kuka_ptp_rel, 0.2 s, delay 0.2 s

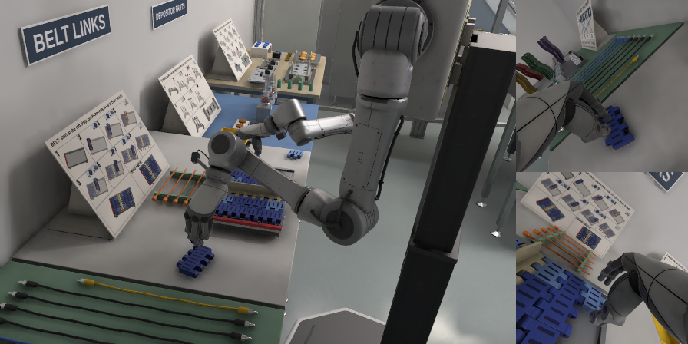R joints 9 22 -55 106 -18 -59 55, 516 -50 70, 20 6 -98, 95 24 21, 61, tips 12 12 134, 26 89 136, 7 89 135, -11 43 71. L joints -4 7 -13 107 -32 -109 97, 411 372 66, 0 2 -100, 6 -100 -2, 2, tips 16 -37 135, 26 -57 136, 7 -55 136, -11 -43 71. Torso joints 940. Base. Camera -55 1087 729, 36 -80 -48, -90 -44 6

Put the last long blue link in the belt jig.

R: PTP_REL {A1 -0.77, A2 2.18, A3 0.50, A4 1.69, A5 1.07, A6 0.83, A7 -0.53}
R: GRIP(61.5)
L: PTP_REL {A1 -0.48, A2 1.27, A3 -0.23, A4 -0.14, A5 1.27, A6 0.97, A7 0.26}
L: GRIP(17.6)
L: SET_thumb({thumb_x -0.6, thumb_y 6.8, thumb_z 0.0})
L: SET_index({index_x -0.1, index_y -8.9, index_z 0.9})
L: SET_middle({middle_x 0.0, middle_y -6.6, middle_z -0.1})
SET_torso({t1 1.0})
